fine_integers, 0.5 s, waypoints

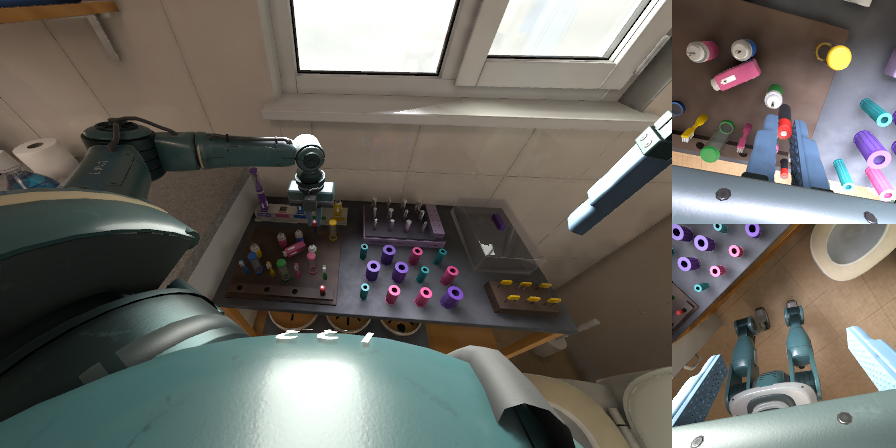R 328 -129 467, 0 0 -100, 0 -100 0, 110. L 436 325 153, 0 0 -100, 47 -88 0, 13. Base. Head 32 47. Camera 97 42 605, 58 36 -73, 53 -85 0
32779,-12892,46749,31415,-7,5,11000,43587,32467,15294,-30477,-7546,71,1289,0,0,0,5576,8162

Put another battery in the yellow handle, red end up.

32781,-12898,46757,31418,-6,-5,11000,61045,35737,13862,-30463,-7539,-66,989,21,5,-2,5569,8158
